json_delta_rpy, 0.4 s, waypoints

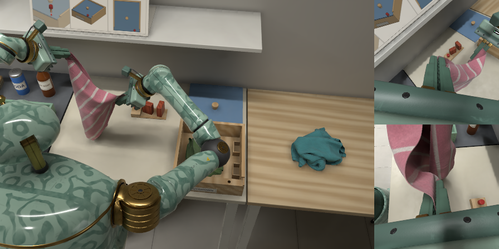R 512 -48 259, 3 74 -67, 98 12 18, 2. L 494 96 464, 71 -39 -58, -67 -63 -40, 2. Base. Camera -340 -425 1213, 64 10 -77, 18 -98 2

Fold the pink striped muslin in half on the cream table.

{"right": {"position": {"x": -11.7, "y": -26.6, "z": 16.9}, "rotation": {"roll": -7.2, "pitch": -3.9, "yaw": -3.2}, "grip": 0.00}, "left": {"position": {"x": -8.9, "y": 4.5, "z": -15.2}, "rotation": {"roll": -4.6, "pitch": 5.6, "yaw": 7.8}, "grip": 0.00}}
